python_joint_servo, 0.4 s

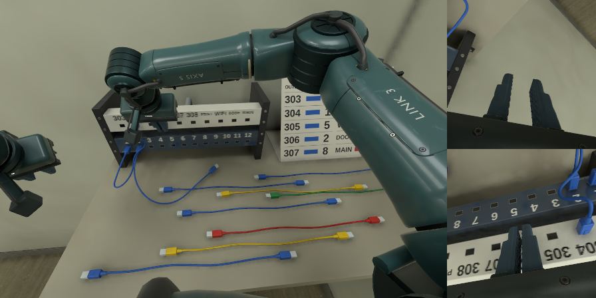R joints 110 6 -105 80 -101 79 -93, 574 6 173, 53 -12 -84, 21 98 -1, 4. L joints 127 55 -121 129 -114 77 -88, 473 252 174, 61 20 -77, -29 96 1, 23. Torso joints 442. Base. Head -17 39. Camera 111 -25 446, 74 -23 -63, -30 -95 0
right.servo_j([1.923, 0.104, -1.832, 1.394, -1.758, 1.378, -1.618])
right.gripper.move(0.004)
left.servo_j([2.222, 0.960, -2.114, 2.243, -1.991, 1.344, -1.534])
left.gripper.move(0.023)
torso.move(0.442)
base.move(0.000, 0.000, 0.000)
head.move(-0.301, 0.681)

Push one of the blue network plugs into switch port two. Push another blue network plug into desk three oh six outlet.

right.servo_j([1.920, 0.104, -1.832, 1.381, -1.758, 1.375, -1.630])
right.gripper.move(0.007)
